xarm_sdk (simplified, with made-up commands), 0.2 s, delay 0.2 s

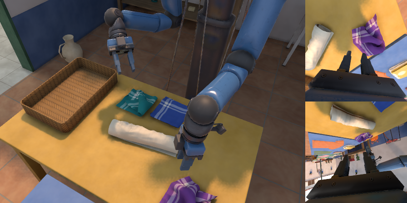R 410 -179 259, 59 61 -52, -72 69 0, 43. L 607 157 162, 14 -5 -99, 80 59 8, 31. Base. Camera 974 233 810, -61 -32 -72, -48 88 2
right.set_servo_cartesian([409.9, -179.1, 259.4, -179.8, 58.6, -133.8])
right.set_gripper_position(385)
left.set_servo_cartesian([606.6, 156.6, 162.4, 175.2, 7.3, 125.8])
left.set_gripper_position(282)
base.move(0.0, 0.0, 0.0)

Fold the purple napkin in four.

right.set_servo_cartesian([410.2, -179.4, 259.3, -179.8, 58.6, -133.8])
left.set_servo_cartesian([594.9, 176.4, 121.3, 176.8, 2.3, 109.4])
left.set_gripper_position(255)
base.move(0.1, -0.1, 0.0)
